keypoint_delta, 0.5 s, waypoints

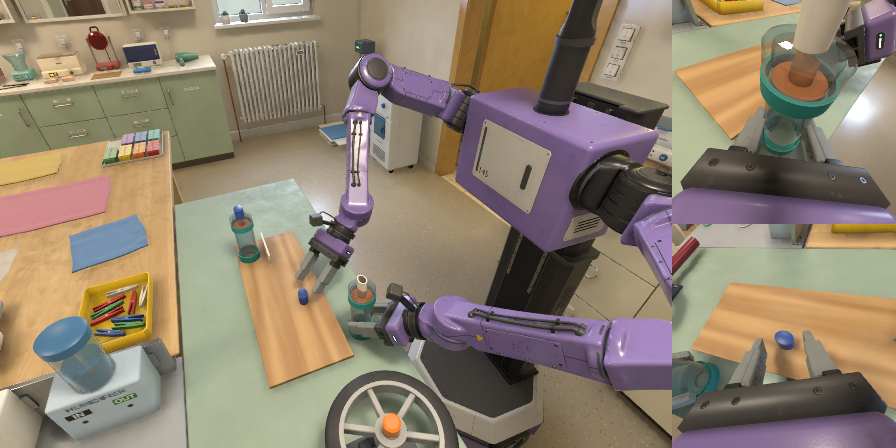R -85 603 577, -56 63 -54, -70 0 72, 52. L 33 618 479, -76 48 44, 51 0 86, 49. Base. Camera 658, -2 60 80, 100 4 0

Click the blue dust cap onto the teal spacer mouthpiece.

R482525482499500500499500500 L500502500494500491504500508 B500500500
